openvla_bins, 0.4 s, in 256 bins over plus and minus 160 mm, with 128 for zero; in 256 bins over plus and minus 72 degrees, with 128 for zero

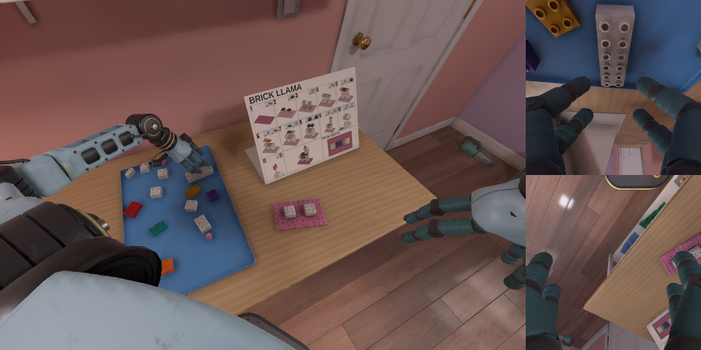R 288 105 326, 0 62 79, -88 -38 30, 112, tips 19 -66 131, 19 66 131, -19 66 131, -19 -66 131. L -217 -46 762, 41 36 84, -51 -67 54, 42, tips 19 29 131, 19 -29 131, -19 -29 131, -19 29 131. Base. Camera 642, 0 -62 -79

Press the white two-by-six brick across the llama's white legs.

128 128 128 128 128 128 255 128 128 128 128 128 128 128 128 128 128 128 128 128 128 128 128 128 128 96 128 128 128 128 128 128 128 128 128 128 128 128 128 128 128
